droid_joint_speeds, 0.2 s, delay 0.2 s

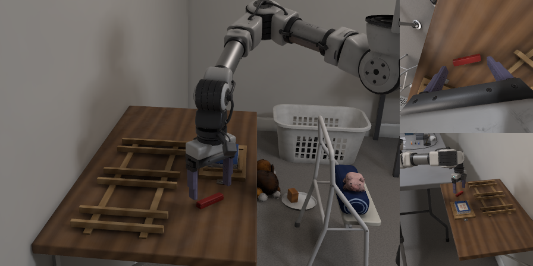R joints 22 101 -104 123 -88 73 -57, 561 241 44, -1 -1 -100, 40 92 -1, 91. Torso joints 594. Base. Camera 134 1143 604, 41 -82 -39, -89 -46 1

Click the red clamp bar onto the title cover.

[0.00, -0.04, -0.04, -0.01, -0.04, -0.03, -0.03, 0.17, 0.000, 0.000, 0.000, 0.00]
